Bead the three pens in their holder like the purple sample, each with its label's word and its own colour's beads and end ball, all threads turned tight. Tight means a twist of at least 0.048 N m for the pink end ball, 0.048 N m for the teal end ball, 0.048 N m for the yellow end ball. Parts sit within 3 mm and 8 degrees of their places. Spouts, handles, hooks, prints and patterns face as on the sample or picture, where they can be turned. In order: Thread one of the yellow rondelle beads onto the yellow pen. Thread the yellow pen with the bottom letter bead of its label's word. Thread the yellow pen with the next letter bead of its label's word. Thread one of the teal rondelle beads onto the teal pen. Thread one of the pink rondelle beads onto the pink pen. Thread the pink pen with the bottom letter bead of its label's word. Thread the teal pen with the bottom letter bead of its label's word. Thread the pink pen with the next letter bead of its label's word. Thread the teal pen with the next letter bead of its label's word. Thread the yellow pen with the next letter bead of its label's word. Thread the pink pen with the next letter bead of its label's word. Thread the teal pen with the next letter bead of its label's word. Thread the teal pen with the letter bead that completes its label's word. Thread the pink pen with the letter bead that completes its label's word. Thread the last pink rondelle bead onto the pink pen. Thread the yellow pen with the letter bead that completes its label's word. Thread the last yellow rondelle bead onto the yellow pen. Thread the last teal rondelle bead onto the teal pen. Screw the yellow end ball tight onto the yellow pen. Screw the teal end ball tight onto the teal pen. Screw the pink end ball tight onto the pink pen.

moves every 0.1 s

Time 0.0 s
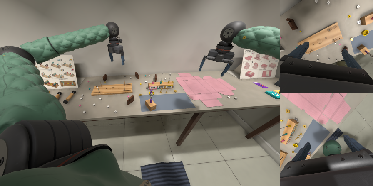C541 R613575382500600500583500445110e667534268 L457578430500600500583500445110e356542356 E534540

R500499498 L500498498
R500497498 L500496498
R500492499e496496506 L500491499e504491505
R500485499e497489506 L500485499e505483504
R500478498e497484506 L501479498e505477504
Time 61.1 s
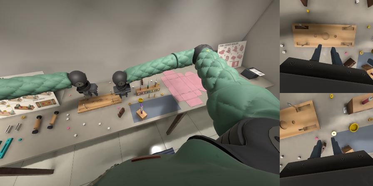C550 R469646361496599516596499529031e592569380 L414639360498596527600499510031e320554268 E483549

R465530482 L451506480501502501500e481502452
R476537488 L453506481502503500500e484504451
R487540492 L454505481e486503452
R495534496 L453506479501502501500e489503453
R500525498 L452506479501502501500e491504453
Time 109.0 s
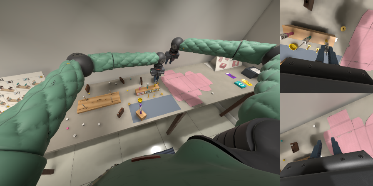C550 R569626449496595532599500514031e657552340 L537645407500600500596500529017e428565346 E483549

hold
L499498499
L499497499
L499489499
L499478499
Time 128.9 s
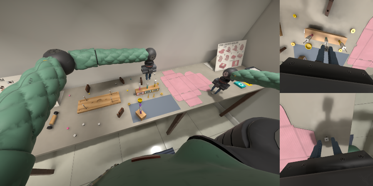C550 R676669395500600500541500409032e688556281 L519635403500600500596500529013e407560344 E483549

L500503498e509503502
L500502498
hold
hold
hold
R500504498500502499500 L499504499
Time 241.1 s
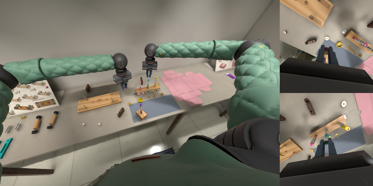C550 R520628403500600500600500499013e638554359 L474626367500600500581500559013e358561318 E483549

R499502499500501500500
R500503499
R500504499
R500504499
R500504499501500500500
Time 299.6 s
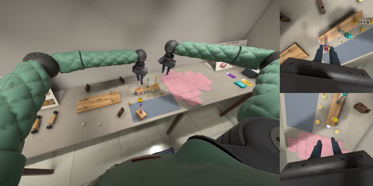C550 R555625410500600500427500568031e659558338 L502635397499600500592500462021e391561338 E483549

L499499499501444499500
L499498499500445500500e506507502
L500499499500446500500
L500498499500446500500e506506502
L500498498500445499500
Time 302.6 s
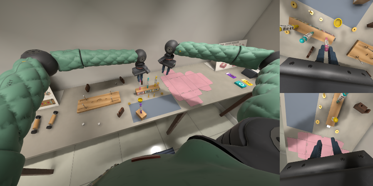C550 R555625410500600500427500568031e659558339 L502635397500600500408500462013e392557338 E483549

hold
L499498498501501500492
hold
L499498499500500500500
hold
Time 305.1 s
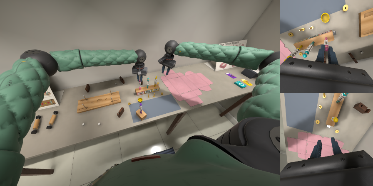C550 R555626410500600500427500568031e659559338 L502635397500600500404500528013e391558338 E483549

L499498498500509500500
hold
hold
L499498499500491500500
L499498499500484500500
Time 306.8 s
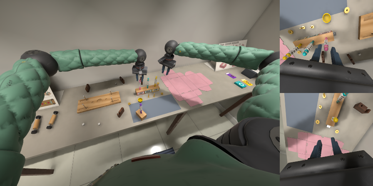C550 R555626410500600500427500568031e659559338 L502633397500600500402500519031e391557338 E483549

L490470492500510500500e494486498
L481466486500511500500
L468474479500507500500
L458486473
L456494471e460498478
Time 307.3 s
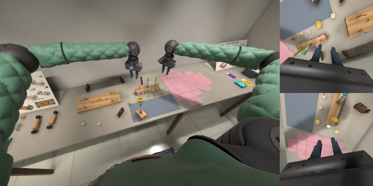C550 R555625410500600500427500568031e659558339 L488620389500600500405500532031e376549331 E483549

L461495473e467497480
L469496479
L479497485
L490498492
hold
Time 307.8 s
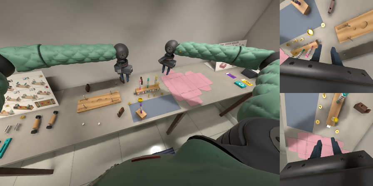C550 R556625410500600500427500568031e660558339 L475619380500600500405500532031e363548323 E483549

L499499499
hold
hold
hold
hold
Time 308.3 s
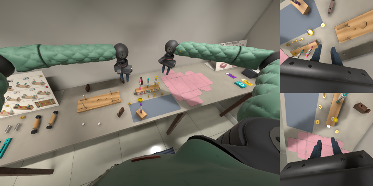C550 R555625410500600500427500568031e660558339 L475619380500600500405500532031e363548322 E483549

hold
hold
hold
hold
hold
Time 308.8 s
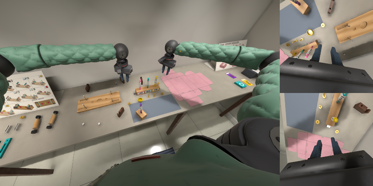C550 R555625410500600500427500568031e659558339 L475619380500600500405500532031e363548322 E483549

hold
hold
hold
hold
hold
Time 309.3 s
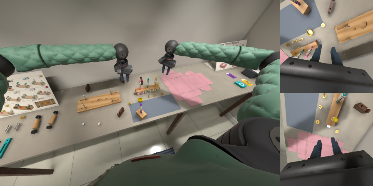C550 R555625410500600500427500568031e659558339 L475619380500600500405500532031e363548322 E483549

done
